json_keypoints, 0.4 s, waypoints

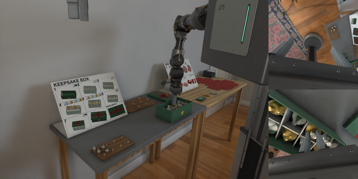R 97 -577 70, 0 0 -100, -4 -100 0, 16. L 570 117 573, 1 0 -100, 0 -100 0, 110. Base. Camera 484 586 546, -9 -95 -31, -100 9 3
{"right": {"points": [97.0, -576.7, 189.7, 97.9, -559.0, 69.7, 96.3, -595.3, 69.8]}, "left": {"points": [569.4, 116.7, 693.4, 570.1, 51.8, 573.4, 570.3, 181.8, 573.5]}, "base": [0.0, 0.0, 0.000]}

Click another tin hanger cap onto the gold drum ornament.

{"right": {"points": [96.6, -575.7, 194.3, 97.3, -566.6, 74.2, 96.4, -586.7, 74.3]}, "left": {"points": [570.1, 118.1, 693.4, 570.5, 53.1, 573.4, 570.7, 183.1, 573.4]}, "base": [0.2, 1.1, 0.000]}
